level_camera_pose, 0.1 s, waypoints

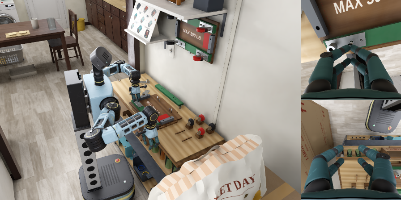R 7 967 963, 1 100 0, -51 0 86, 33, tips 19 -25 131, 19 25 131, -19 25 131, -19 -25 131. L -106 1037 1511, 0 100 0, 28 0 -96, 0, tips 19 6 131, 19 -9 131, -19 -6 130, -19 6 130. Base. Camera 1129, 0 57 82, 100 -1 0
R502742491501600500449500586033t500500500i500500500m500500500r500500500 L473759628500600500528500404000t500500500i500500500m500500500r500500500 B500500500

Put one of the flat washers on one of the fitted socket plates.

R502742491501600500449500586034t500499500 L474760627500600500527500404000t500494497i500508496m500506497r500494497
